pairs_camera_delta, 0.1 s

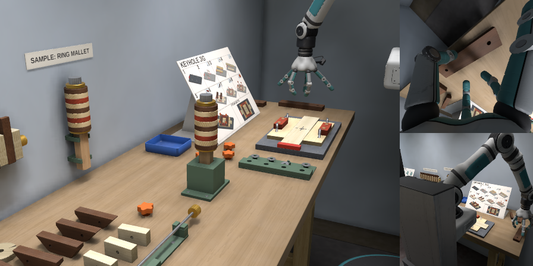R 438 -178 1754, 1 95 32, -48 28 -83, 66, tips 0 -41 147, 113 -36 129, 24 33 147, -24 33 147, -113 -36 129. Base. Camera 1309, -1 -95 -32

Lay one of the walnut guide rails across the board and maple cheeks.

position x=+0 y=+3 z=+1 rotation rx=+0.0 ry=+0.3 rz=+0.1 grip=+1 thumb thumb_x=+0 thumb_y=+1 thumb_z=+0 index index_x=+0 index_y=+0 index_z=+0 middle middle_x=+0 middle_y=+0 middle_z=+0 ring ring_x=+0 ring_y=-1 ring_z=+0 little little_x=+0 little_y=+0 little_z=+0 | base forward=+0 left=+0 turn_left=+0.0
